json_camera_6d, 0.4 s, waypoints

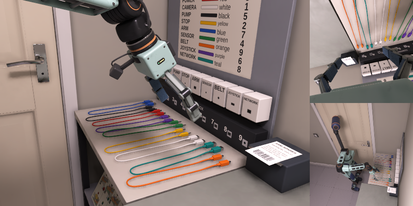R 60 13 655, 45 74 50, -45 -29 84, 138. Base. Camera 405, 1 -94 -33
{"arm": {"position": [0.060, 0.013, 0.655], "rotation": [-0.770, 0.607, -0.199, -0.449, -0.292, 0.845], "gripper": 0.138}, "base": [0.000, 0.000, 0.000]}

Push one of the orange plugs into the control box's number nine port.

{"arm": {"position": [0.073, 0.010, 0.619], "rotation": [-0.759, 0.641, -0.118, -0.394, -0.307, 0.866], "gripper": 0.138}, "base": [0.000, 0.000, 0.000]}
